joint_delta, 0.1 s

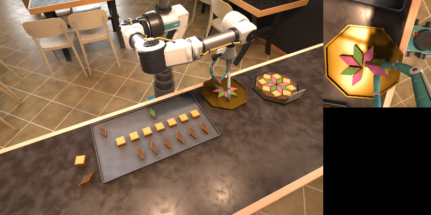R joints 112 11 -89 97 -75 93 108, 422 110 71, -1 -1 -100, -93 36 1, 101, tips 0 -138 177, 15 8 201, -15 8 201. Torso joints 240. Base. Camera 950 -452 721, -59 26 -77, 44 90 -4

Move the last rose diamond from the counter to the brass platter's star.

R543459433472533431478485t500501500i497499499m503499499 T501 B500500500
